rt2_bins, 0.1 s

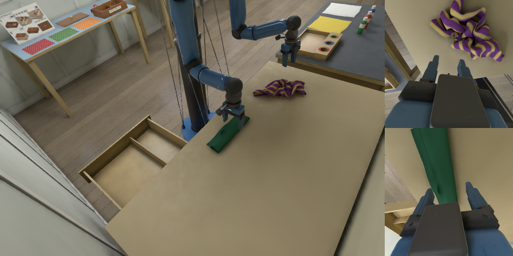R 408 -302 889, 0 0 -100, 100 -3 0, 80. L 443 234 940, 10 0 -99, -42 -91 -4, 48. Base. Camera 810 -938 1698, -50 45 -74, 76 64 -13

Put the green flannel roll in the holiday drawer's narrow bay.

0 128 128 128 128 128 128 38 128 128 128 128 128 128 124 128 127 128
